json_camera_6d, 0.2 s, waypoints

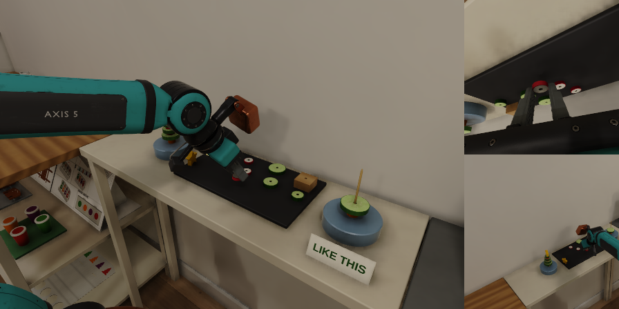R 13 41 692, 46 56 69, -59 -38 71, 24. Camera 429, -3 -87 -49
{"arm": {"position": [0.013, 0.041, 0.692], "rotation": [-0.659, 0.737, -0.153, -0.594, -0.384, 0.707], "gripper": 0.024}}

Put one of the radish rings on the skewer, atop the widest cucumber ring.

{"arm": {"position": [0.046, 0.018, 0.655], "rotation": [-0.696, 0.711, -0.105, -0.529, -0.407, 0.745], "gripper": 0.001}}
